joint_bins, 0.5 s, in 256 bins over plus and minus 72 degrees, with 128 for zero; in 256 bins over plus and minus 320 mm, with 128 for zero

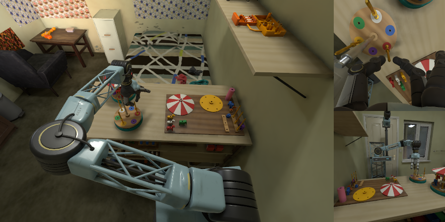R joints -79 73 -81 98 72 74 24, 664 364 183, 8 -5 -100, 77 -64 9, 18, tips 0 -22 176, 30 120 161, 0 19 179, -30 119 162. Torso joints 536. Camera 15 198 900, 61 -5 -79, -8 -100 0

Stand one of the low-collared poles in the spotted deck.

129 122 121 136 123 131 118 30 128 128 128 128 129 128 128 128 128 128 128 128 128
